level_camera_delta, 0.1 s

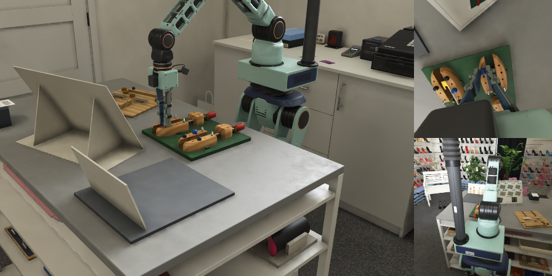R -144 563 1447, 1 100 0, -64 1 77, 16. Base. Camera 638, 0 40 92, 100 -1 0

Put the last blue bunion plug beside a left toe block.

R500505500500500500492 B500500500
